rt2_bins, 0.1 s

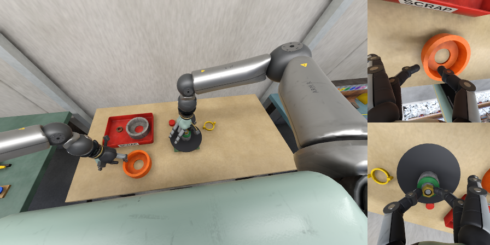R 460 -65 149, 1 0 -100, -48 87 -1, 22, tips 0 -22 144, 23 85 143, 0 17 147, -23 89 140. L 357 295 91, 0 -21 -98, 1 -98 21, 37, tips 0 28 145, 23 -99 133, 0 -27 146, -23 -103 129. Base. Head -7 56. Camera 125 -7 741, 55 -7 -83, -13 -99 0

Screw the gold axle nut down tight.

0 128 128 128 128 128 128 212 128 128 128 128 130 128 128 129 128 128 129 127 128 128 128 128 128 128 196 128 128 128 128 128 128 128 129 128 128 128 128 128 128 128 128 128
